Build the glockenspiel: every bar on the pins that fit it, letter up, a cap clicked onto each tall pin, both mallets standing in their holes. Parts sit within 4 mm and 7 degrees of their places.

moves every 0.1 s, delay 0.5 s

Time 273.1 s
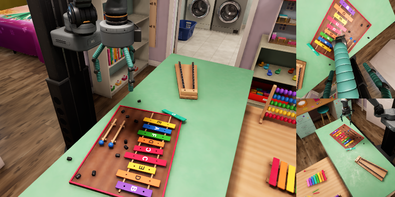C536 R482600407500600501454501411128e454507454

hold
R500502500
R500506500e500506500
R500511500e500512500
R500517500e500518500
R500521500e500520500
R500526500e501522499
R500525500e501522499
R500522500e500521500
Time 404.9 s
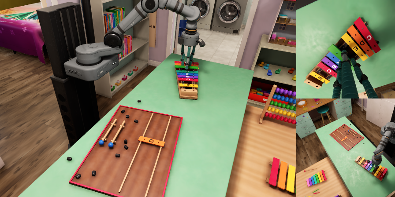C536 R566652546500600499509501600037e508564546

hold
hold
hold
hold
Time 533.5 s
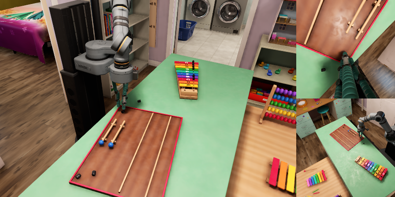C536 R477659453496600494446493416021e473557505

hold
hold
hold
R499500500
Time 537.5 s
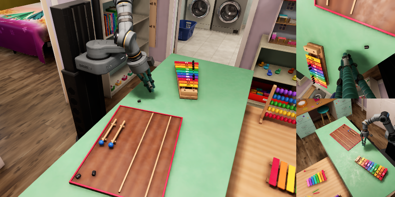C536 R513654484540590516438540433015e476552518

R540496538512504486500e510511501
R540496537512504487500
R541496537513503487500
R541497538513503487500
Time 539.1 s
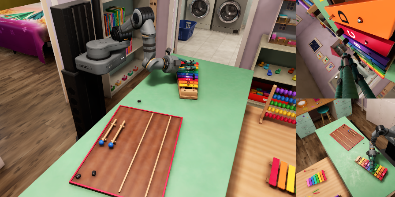C536 R575650539588522541480597491015e500576521

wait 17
R501505500502499497500
R501509499503499495500
R501509499
R500507499
R499507501500500500500
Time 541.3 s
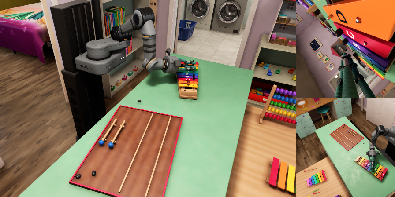C536 R575650539588522541480598490015e500577521

R499508500
R499507500
R499504500500500501500
R499503500
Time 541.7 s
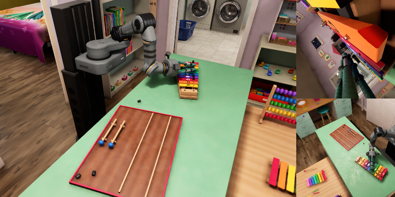C536 R575653539589517543485599493015e502583518

hold
hold
hold
hold
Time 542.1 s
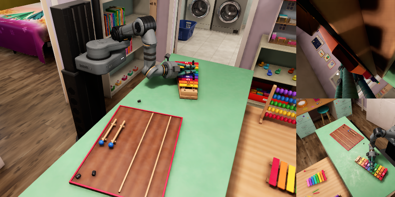C536 R575655539589516543485599493015e503586517

hold
hold
hold
hold
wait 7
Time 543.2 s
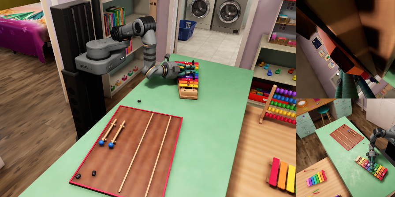C536 R575655539589516542485599493015e503586517

hold
hold
hold
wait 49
R500500500500500500500
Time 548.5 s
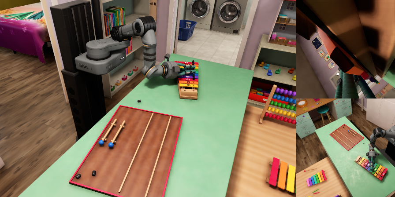C536 R575655539589516542485599493015e503586517

hold
hold
hold
R500500500500500500510
R500500500500500500505
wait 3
R500494500500500501500
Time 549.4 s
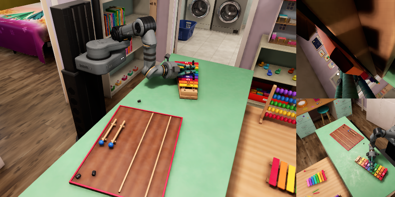C536 R575655539589516542485599493015e502586517

R499486499
R489484491499500505500
R476487480498500511500
R468494471498501515500
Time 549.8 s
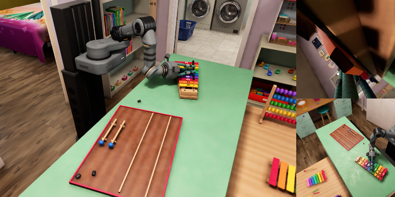C536 R575655539589516542485599493020e503586517

R464500469497502517500
R464504469497502518500
R463505469496502518500
R463505469496502518500
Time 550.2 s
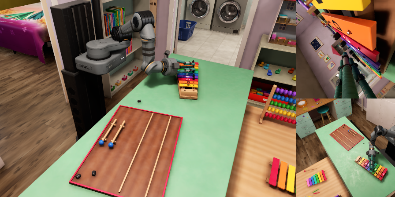C536 R572650537588522542479598492020e500580518

R463505469496502518500
R464506469496503518500
R464506469496503518500
R464506469496504518500
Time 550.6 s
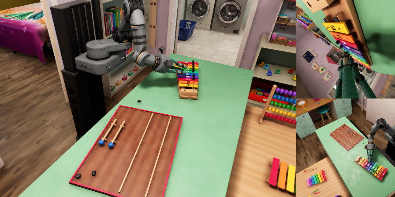C536 R557650524581545538456589489020e489565517

R464506468496504518500
R464505469495504518500
R464506469495504518500
R464506470495504518500
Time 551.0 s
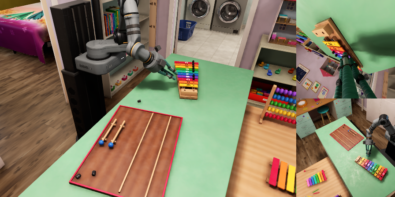C536 R541652511568566532434574487020e482556519

R464506469494504518500
R464506469494505517500
R465506470494505517500
R465506470493505517500
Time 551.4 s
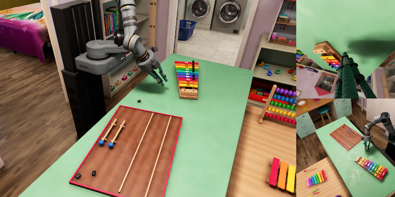C536 R525655498550583523417554487020e479552521

R466507471493505516500
R470508475494504514500
R477509480495504511500
R486507488498518508500
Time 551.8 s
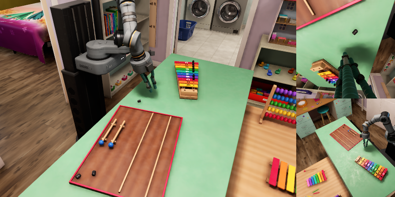C536 R510657485529595514405530490020e478551520

R495503496500538504500
R499500500501551501500
R500500501502555500500
R500500500502556500500
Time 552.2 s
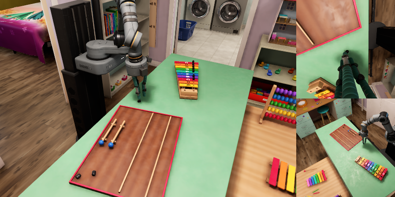C536 R496660474508600504401509495020e478551517

R500500500502555500500
R500500500502555500500e500504505
R500500500502555500500
R500500501502555501500
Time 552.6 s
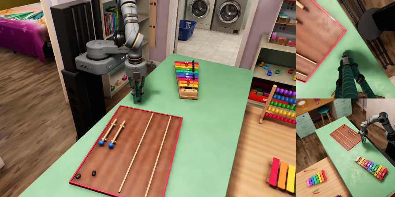C536 R494661472504600501413503550020e479553516

R500500500502555501500
R500500499502555500500
R500500500502555500500
R500500500502555500500
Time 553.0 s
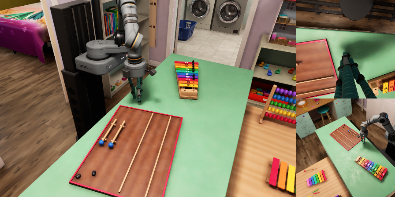C536 R494661472505600501478500597020e479554517

R500501500502555501500
R500500500501539501500
R500500500500517500500
hold
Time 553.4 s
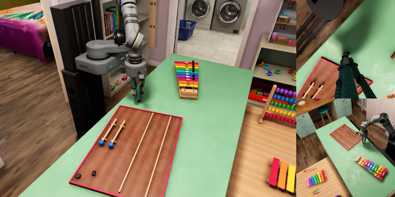C536 R494661471504600501556497583020e479554518

hold
hold
hold
hold
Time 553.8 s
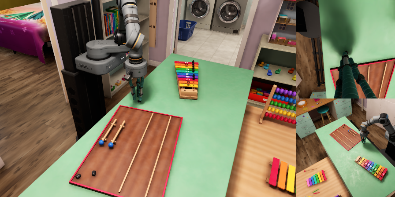C536 R494661472503600500595497532020e480555518

hold
R499502501
R498505502501500500500
R498506503501501500500
R498505502
R499505503
R499505502
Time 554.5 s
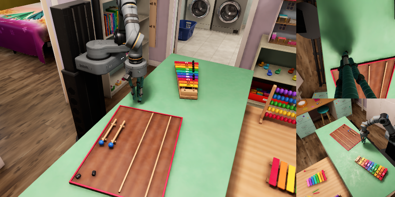C536 R494662472503600500595497531020e480555518

R499505501
R500505500
R500505500
R500505500
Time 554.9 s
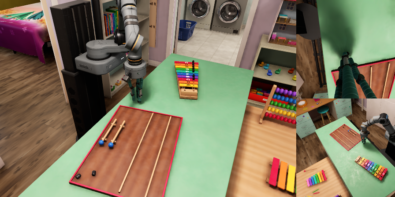C536 R493664472503600501595497530020e479555518

R500505500
R500505500
R500505500
R500504500
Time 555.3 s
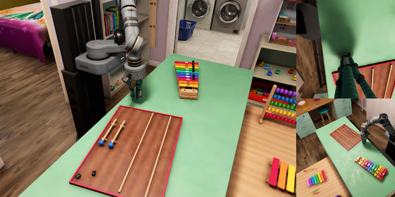C536 R492666473503600501595497530020e479556517

R500500500
hold
hold
hold
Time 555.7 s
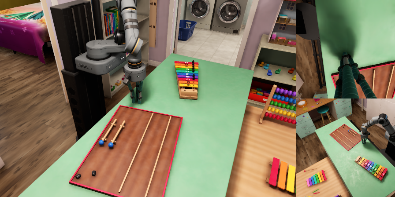C536 R492668473503600501595497530020e480557516

hold
hold
R501500500500500500488
hold
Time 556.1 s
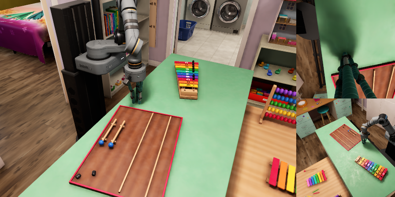C536 R493668473503600501595497530020e480557516

hold
R500499500
R499493500
R499487500
R500483500
